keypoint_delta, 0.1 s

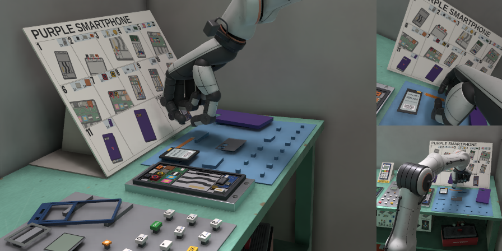R -14 291 919, -8 99 -11, -77 1 64, 5, tips 24 46 155, 26 83 156, 9 62 105, -14 57 94, -30 55 85. Base. Camera 1098, -2 30 95, 100 5 0

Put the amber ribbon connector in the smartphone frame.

R498502505494500502501499495t500504498i500497499m500500499r500501499l500500498 B500500500
